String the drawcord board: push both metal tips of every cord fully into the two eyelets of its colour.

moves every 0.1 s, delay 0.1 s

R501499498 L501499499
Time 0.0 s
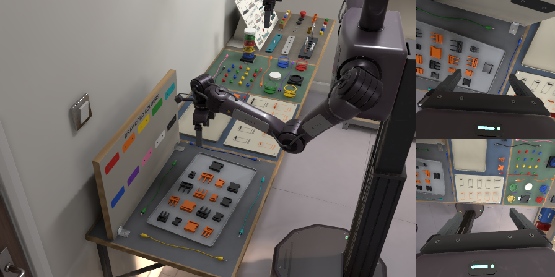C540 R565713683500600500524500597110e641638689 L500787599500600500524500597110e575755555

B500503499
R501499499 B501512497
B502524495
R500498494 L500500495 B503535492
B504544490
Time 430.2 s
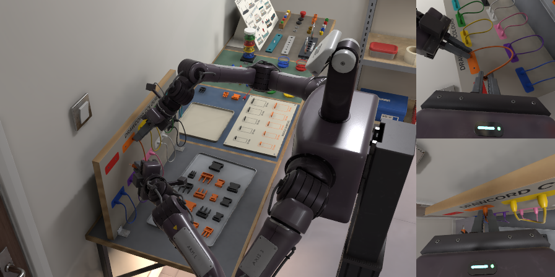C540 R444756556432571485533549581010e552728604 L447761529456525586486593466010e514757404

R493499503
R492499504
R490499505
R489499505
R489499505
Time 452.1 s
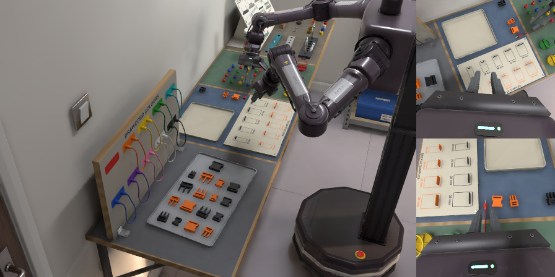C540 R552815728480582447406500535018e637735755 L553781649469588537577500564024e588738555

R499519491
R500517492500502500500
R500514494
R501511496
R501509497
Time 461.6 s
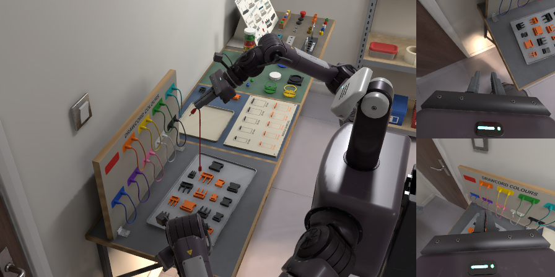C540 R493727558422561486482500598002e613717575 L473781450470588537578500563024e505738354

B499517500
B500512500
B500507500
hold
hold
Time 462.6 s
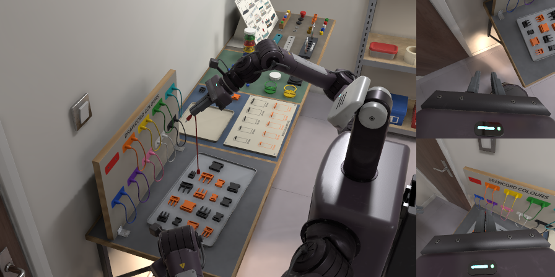C540 R490728552422561486483500599002e610717570 L470781444470588537578500563024e503738348

R481508479500508502500 L498503504501503501500e500499498
R474510472500510503500 L495508509502506502500e500496497
R470511468500512505500 L491516516504512502500
R469512466500513505500 L488521523506517503500
R469513465500513505500 L487524526507519504500
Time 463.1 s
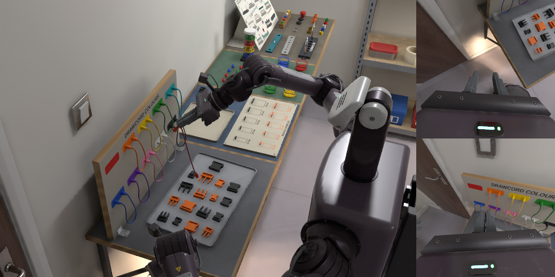C540 R477733539417556501501500600002e593723569 L467786450473585545586500552046e504739348

R470512466500513505500 L486525528507520504500
R471512468501513505500 L487524528507520503500
R472511470501513504500e451506476 L489522526507519502500
R475510472501512504500e456504474 L492516520506514502500
R479508475501510504500e464505476 L495510512504509501500
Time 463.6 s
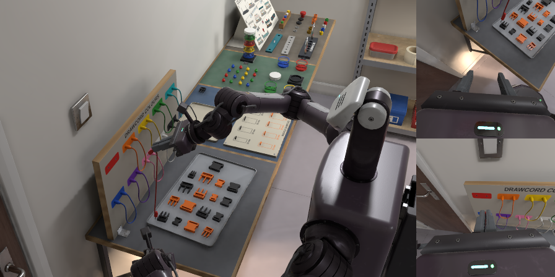C540 R459740521416549522525500597002e566727558 L459800464489578562598500518056e502747356

R484506480501508503500e472505478 L499504506
R487505484501506503500e478503481 Le500504506
R491504489501505502500e484501486 L502499500500500501500
R495502493500503501500
hold
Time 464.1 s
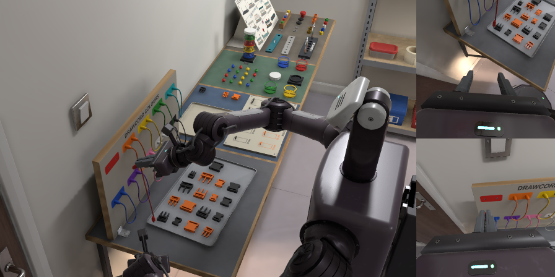C540 R450744512417544534537500593002e555729549 L459802467492576565599500512056e502748357

hold
R502499500
hold
hold
hold
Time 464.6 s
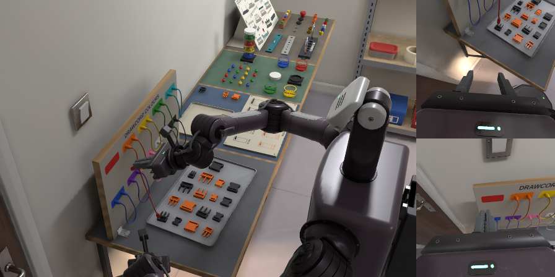C540 R450744512417544534538500593002e555730549 L459802467492576565599500512056e502748357

hold
hold
hold
hold
hold
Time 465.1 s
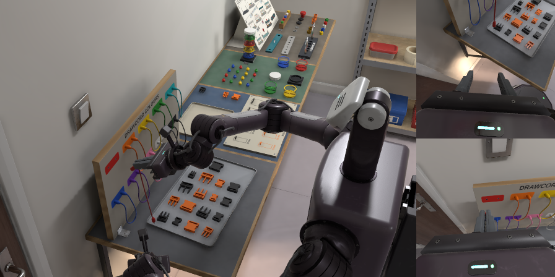C540 R450744511417544534538500593002e555730549 L459802467492576565599500512056e502748357

hold
hold
hold
hold
hold
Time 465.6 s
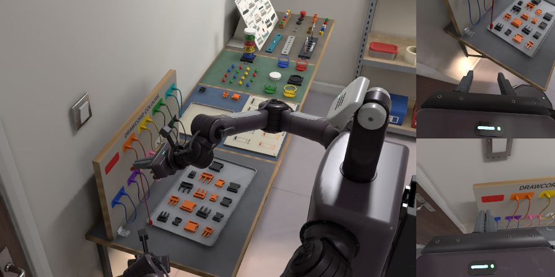C540 R450744511417544534538500593002e555730549 L459802467492576565599500512056e502748357

hold
hold
hold
hold
hold
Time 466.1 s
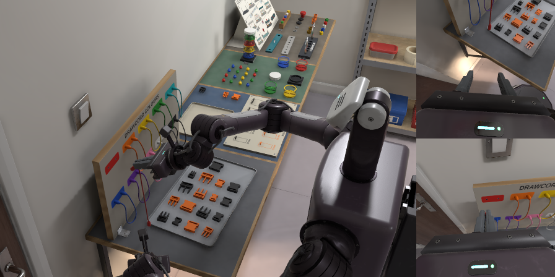C540 R450744511417544534538500593002e555730549 L459802467492576565599500512056e502748357

hold
hold
hold
hold
hold
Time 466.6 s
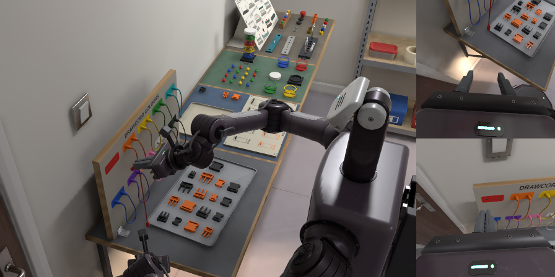C540 R450744511417544534538500593002e555730549 L459802467492576565599500512056e502748357

hold
hold
hold
hold
R502503500
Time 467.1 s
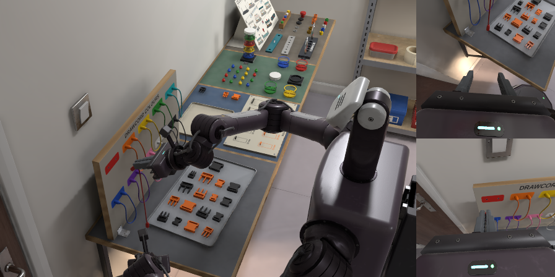C540 R450744511417544534538500593002e555730549 L459802467492576565599500512056e502748357

R503509500500500499500
R505516499499500497500
R506522498498500496500
R510526496498500496500
R515528495499500496500e505510500
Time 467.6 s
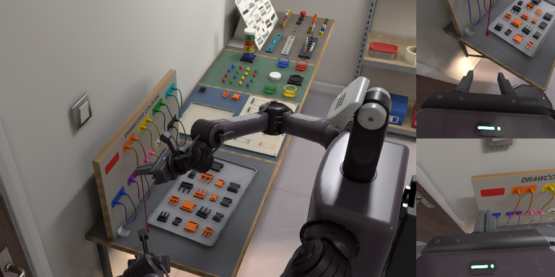C540 R451753511419549533538500593002e556734549 L459802467492576565599500512056e502748357

R521528493499500496500e506511500
R526529491498500496500e508515499
R528529491498501496500e507516499
R528529491499501496500
R528529490499500496500
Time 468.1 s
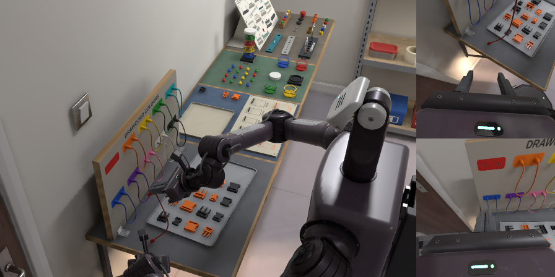C540 R463769506423556532538500592002e560742548 L459802467492576565599500512056e502748357

R528529489498500497500
R528529490498500497500
R529528491499500496500
R528528490499500496500e509509500
R528529489499500496500e506505502
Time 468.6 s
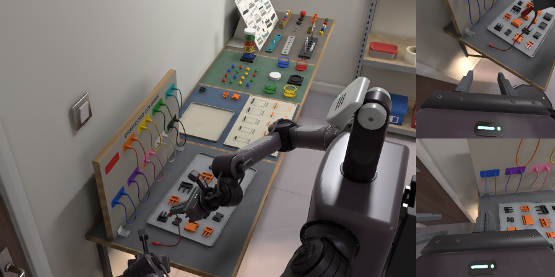C540 R478786500427562530538500593002e567750548 L459802467492576565599500512056e502748357

R528529490498500496500
R528529490498500496500
R528529491499500496500
R528529490499500497500
R528529490498500497500
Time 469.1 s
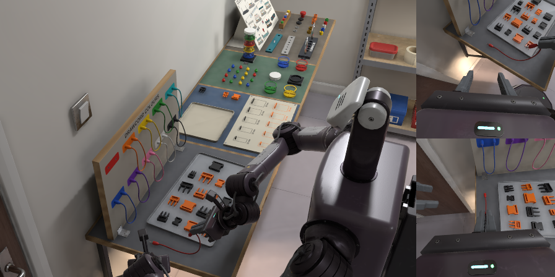C540 R493802494432567528538500592002e570751550 L459802467492576565599500512056e502748357

R528528490498500496500
R527528490499500496500
R525527491499500497500
R520523493499500498500
R516519494499499498500
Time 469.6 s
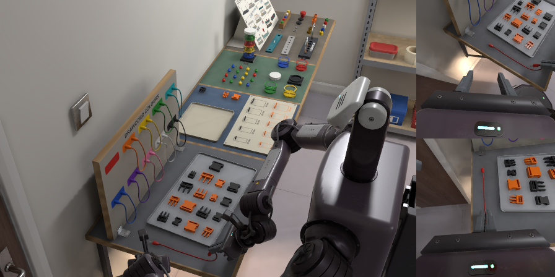C540 R507818488436572527538500592002e567749549 L459802467492576565599500512056e502748357

R512515496
R509512498
R506508498
R504505499500500500522
hold
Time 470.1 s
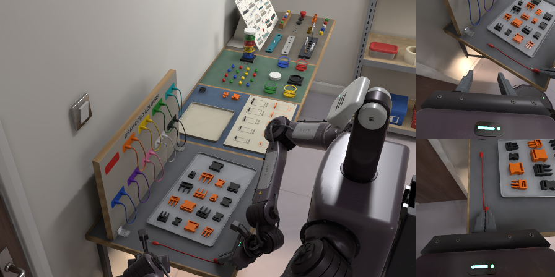C540 R511825486437573526538500593002e563747548 L459802467492576565599500512056e502748357

hold
R501499500
hold
hold
R501498500
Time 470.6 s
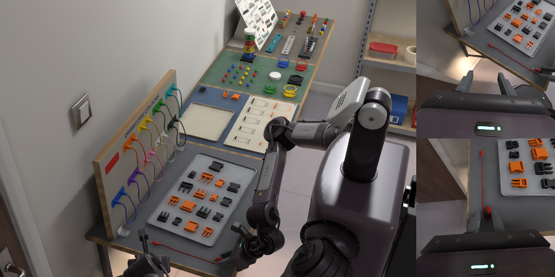C540 R511825486437573526538500593024e563746548 L459802467492576565599500512056e502748357

R502494500
R503488499
R502480500
R498475502500501500500
R487478506499501499500
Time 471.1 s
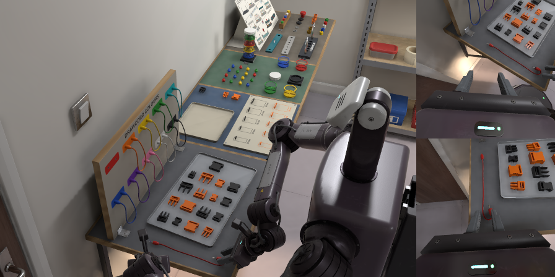C540 R512819486437573526538500593024e572753549 L459802467492576565599500512056e502748357

R475485510499500498500
R464492514499500497500
R456496517499500497500
R453497518498500497500e485497492
R454497517498500496500e478494491
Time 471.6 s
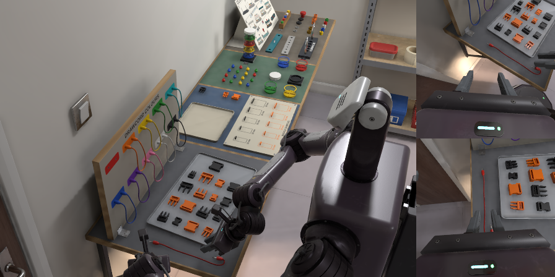C540 R494813493441577525538500592024e574758547 L459802467492576564599500512056e502748357

R454497517499500496500
R455497518499501497500
R457498517498501497500
R460498516498500497500e476487489
R470497512499500498500
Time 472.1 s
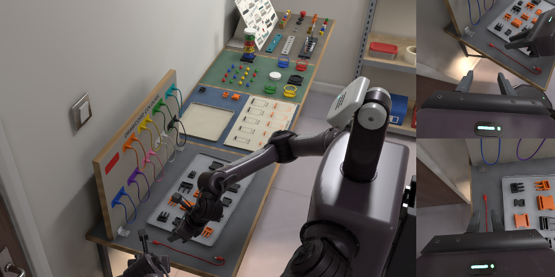C540 R468813503448582523539500592024e562753541 L459802467492576565599500512056e502748357

R483498507
R493499503500500500500
R498498502
hold
hold
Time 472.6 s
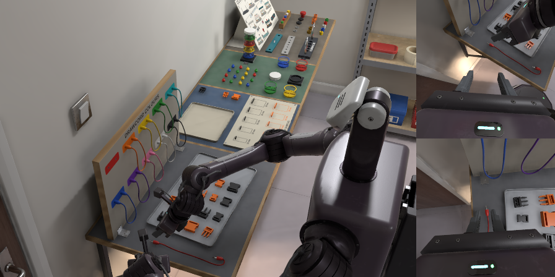C540 R461812506449583522539500592024e558752539 L459802467492576565599500512056e502748357

hold
hold
hold
R502499501
hold
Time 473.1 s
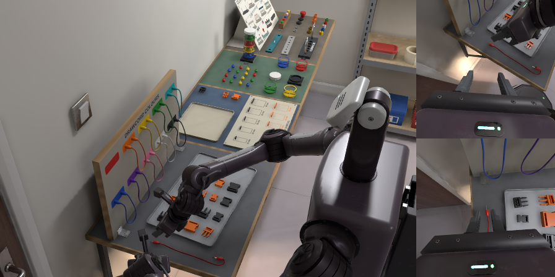C540 R461812507449583522539500592024e559752540 L459802467492576565599500512056e502748357

hold
hold
hold
hold
hold
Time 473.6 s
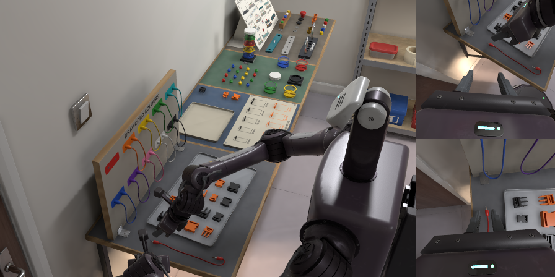C540 R461812507449583522539500592024e559752540 L459802467492576565599500512056e502748357

hold
hold
hold
hold
hold
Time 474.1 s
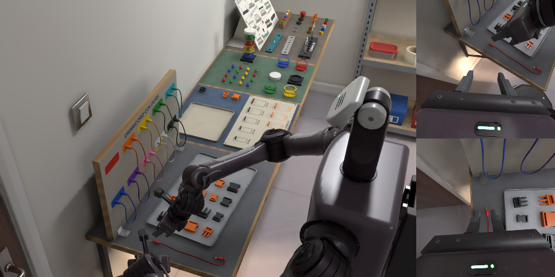C540 R461812507449583522539500592024e559752540 L459802467492576565599500512056e502748357

hold
hold
R501506502499498500500
R500514503499496500500
R498523504500494500500
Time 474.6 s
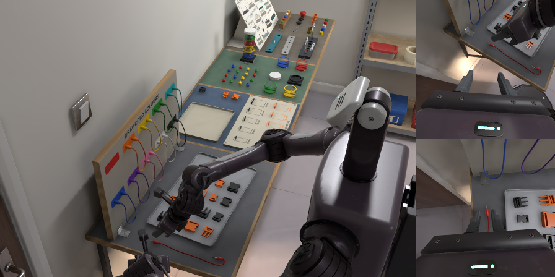C540 R461815507449583521537500593024e559752540 L459802467492576565599500512056e502748357

R498528504500493500500
R499526503500494500500
R500519502500496500500
R500511501
R501506500
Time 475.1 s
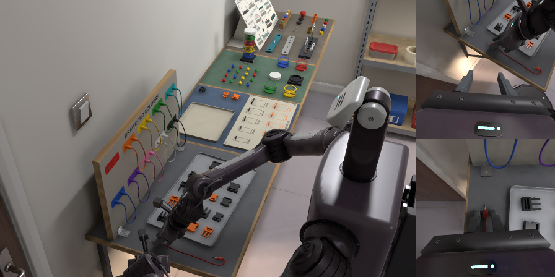C540 R459827508447584515528500596024e560753540 L459802467492576565599500512056e502748357

hold
hold
R502500500499500500476
Re496497499
hold
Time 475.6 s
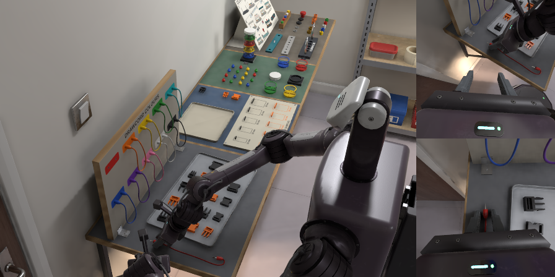C540 R459828508447583515528501596024e560752541 L459802467492576565599500512056e502748357

hold
hold
hold
R501499500500500500500
R502494500
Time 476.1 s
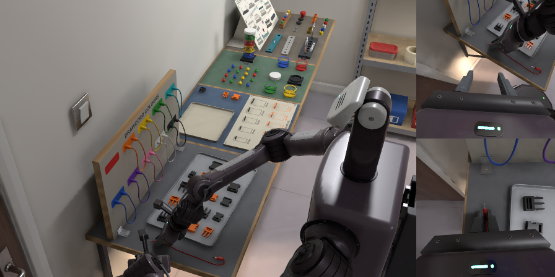C540 R460828508447584515528500596010e560752541 L459802467492576565599500512056e502748357

R503486499
R505474500
R507464499500499501500
R510457498500497502500
R512453497501496504500e506489514
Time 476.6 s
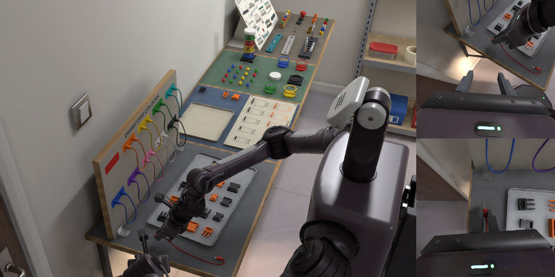C540 R462816508446583515527500596010e563750545 L459802467492576565599500512056e502748357

R514451497502494505500e507487516
R515449497502493506500e509487516
R516449496501493506500e509487515
R517448496501493507500e509486514
R517448496501492507500
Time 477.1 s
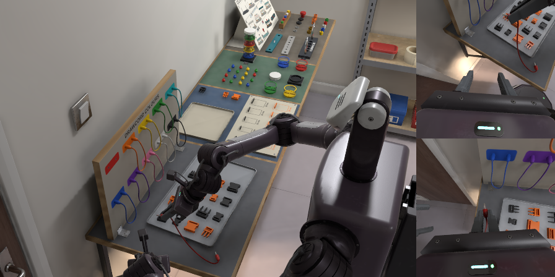C540 R469788505436576510515500599010e568743554 L459802467492576565599500512056e502748357

R516448496500492506500
R515448497500492506500
R513449498500491507500
R510451500500489507500
R508454503500489506500e514483513
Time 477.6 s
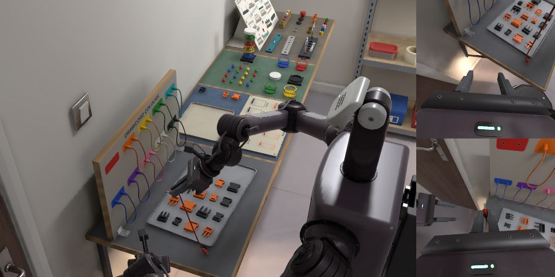C540 R477760504426567499499500600010e574735560 L459802467492576565599500512056e502748357

R504465505499490504500
R499477506499491503500
R495488507500493502500
R493496508500494501500
R492499508500495500500
